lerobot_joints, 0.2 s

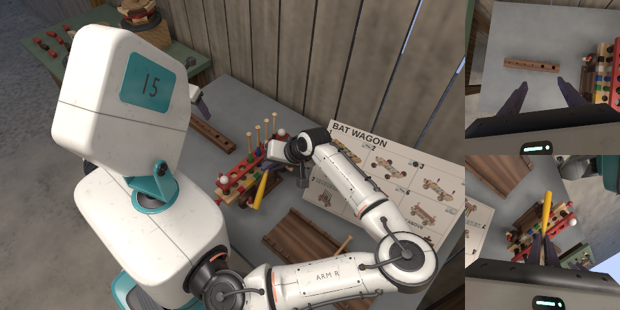R joints 113 42 -101 113 120 -57 24, 408 -23 239, 2 54 -84, -65 64 40, 9. L joints 121 73 -100 124 90 -93 -115, 424 332 242, 33 8 -94, 25 -97 0, 80. Torso joints 324. Base. Camera -34 -402 987, 41 50 -76, 71 -70 -9
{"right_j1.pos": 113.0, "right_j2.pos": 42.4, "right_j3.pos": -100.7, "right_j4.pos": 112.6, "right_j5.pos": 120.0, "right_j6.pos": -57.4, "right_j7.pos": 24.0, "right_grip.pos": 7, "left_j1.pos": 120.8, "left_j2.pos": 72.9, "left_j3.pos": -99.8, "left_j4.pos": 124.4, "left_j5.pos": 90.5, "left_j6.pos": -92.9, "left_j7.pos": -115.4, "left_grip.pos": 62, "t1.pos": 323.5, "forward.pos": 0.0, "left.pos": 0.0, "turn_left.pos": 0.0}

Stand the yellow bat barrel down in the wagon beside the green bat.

{"right_j1.pos": 113.5, "right_j2.pos": 43.7, "right_j3.pos": -97.1, "right_j4.pos": 115.7, "right_j5.pos": 117.8, "right_j6.pos": -53.7, "right_j7.pos": 21.7, "right_grip.pos": 0, "left_j1.pos": 120.8, "left_j2.pos": 73.0, "left_j3.pos": -99.8, "left_j4.pos": 124.4, "left_j5.pos": 90.5, "left_j6.pos": -92.9, "left_j7.pos": -115.4, "left_grip.pos": 62, "t1.pos": 323.4, "forward.pos": -0.2, "left.pos": 0.0, "turn_left.pos": 0.0}
